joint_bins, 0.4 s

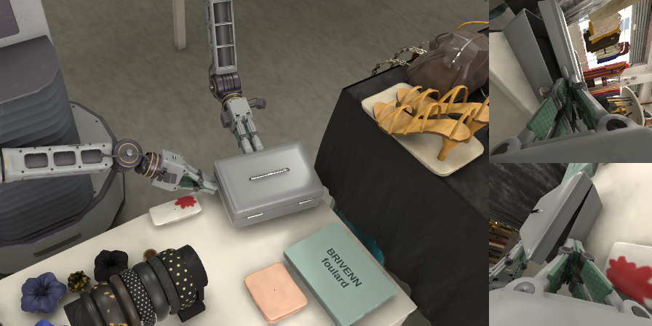R joints 47 -11 -95 62 -6 -23 135, 484 391 45, 46 76 -45, 7 -54 -84, 0. L joints 40 89 -103 98 -99 -53 87, 463 537 82, 97 -21 -16, 15 -3 99, 8. Torso joints 21. Camera 1185 -17 1096, -52 38 -76, 54 84 6

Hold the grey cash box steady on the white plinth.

128 128 128 128 128 128 128 0 131 138 133 136 125 137 131 0 128
